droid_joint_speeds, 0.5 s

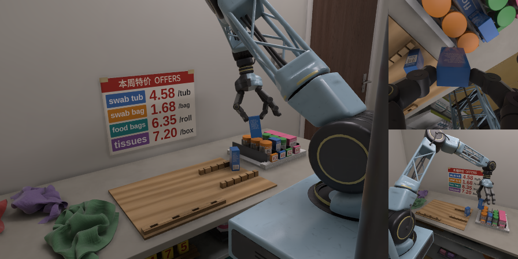R joints -3 44 -52 89 25 75 82, 617 -355 214, -25 2 -97, -69 -71 16, 41, tips 0 -33 175, 30 95 176, 0 30 178, -30 96 176. Torso joints 499. Camera -156 552 499, 76 -58 -28, -61 -79 -4

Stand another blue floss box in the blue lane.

[0.22, 0.42, -0.24, -0.54, 0.25, 0.38, 1.27, 0.83, 0.000, 0.000, 0.000, 0.000, 0.000, 0.000, 0.000, 0.000, 0.000, 0.000, 0.000, 0.000, 0.000]
